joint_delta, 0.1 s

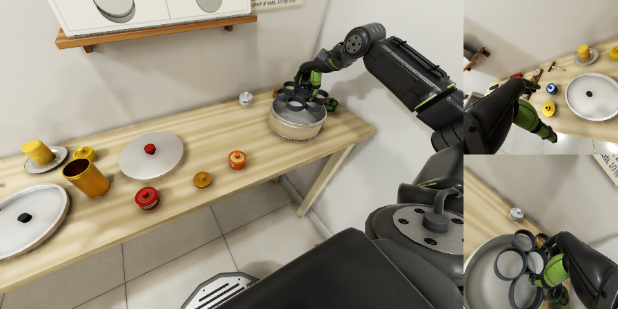R joints 60 79 -44 86 81 -66 4, 508 -512 104, 4 0 -100, 100 1 4, 36, tips 15 12 125, 15 82 126, 6 45 63, -10 43 56, -22 42 50. L joints 109 89 -78 123 74 -96 56, 384 424 196, 3 1 -100, -89 -46 -3, 96, tips 15 12 123, 21 -106 124, 4 -106 125, -13 -107 122, -28 -104 102. Torso joints 305. Base. Camera 91 -35 451, 59 -29 -75, -44 -90 0

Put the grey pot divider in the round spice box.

R497505500511501502507485t502522497i502479497m500500500r500500500l501499501 B500500500
